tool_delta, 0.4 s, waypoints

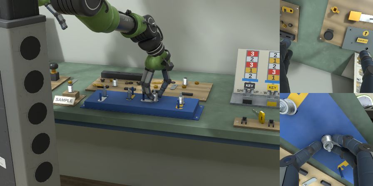R 45 507 1330, -7 100 -5, -83 -9 -55, 19, tips 0 -18 145, 12 20 146, -12 17 147. L -368 337 1613, 14 99 -2, -98 15 10, 126, tips 0 75 145, 12 -74 147, -12 -74 147. Base. Camera 552, -1 35 94, 100 1 0

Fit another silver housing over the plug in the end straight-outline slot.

R500502490500500500507t500494500i500503500m500506500 B500500500
